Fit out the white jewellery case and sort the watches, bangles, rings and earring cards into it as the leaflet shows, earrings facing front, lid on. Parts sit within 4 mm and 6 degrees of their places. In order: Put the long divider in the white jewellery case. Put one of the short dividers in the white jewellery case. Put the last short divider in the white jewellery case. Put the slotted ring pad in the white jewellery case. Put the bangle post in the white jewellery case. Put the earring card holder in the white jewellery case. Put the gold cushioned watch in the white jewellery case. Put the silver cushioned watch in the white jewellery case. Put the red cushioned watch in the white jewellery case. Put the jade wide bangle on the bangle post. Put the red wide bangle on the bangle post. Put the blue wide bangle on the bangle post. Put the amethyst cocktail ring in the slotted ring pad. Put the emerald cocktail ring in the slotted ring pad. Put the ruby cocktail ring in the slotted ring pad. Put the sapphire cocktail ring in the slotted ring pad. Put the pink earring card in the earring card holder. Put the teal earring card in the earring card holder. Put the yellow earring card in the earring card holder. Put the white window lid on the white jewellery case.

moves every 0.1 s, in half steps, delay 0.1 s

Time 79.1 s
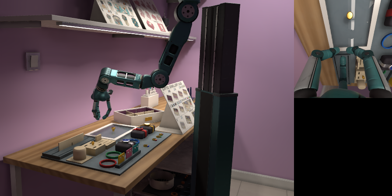C509 R433582621497600505557506418022t500481653i517510652m483510652e510527608

R452500415499462502500
R450498411500460500500
R448500407500460500500
R448502407499464502500
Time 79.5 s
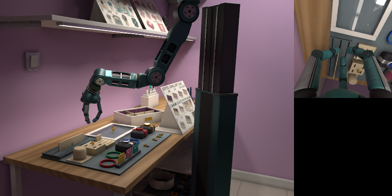C509 R423582603496600504578506438022t500481653i517510652m483510652e502523602

R457512422497470500500
R467524442497476500500
R482538468499482502500
R494544488499488502500
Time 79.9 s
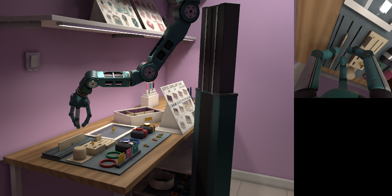C509 R414586588495600503589505455022t500481653i517510652m483510652e494517597

R500530500
R499510502
hold
R502500501500500500500
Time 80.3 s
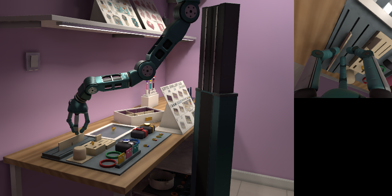C509 R414591587495600502591506459022t500481653i517510652m483510652e494517596

hold
R500500500
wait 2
R498514499
R496530499502500501500
R497534500
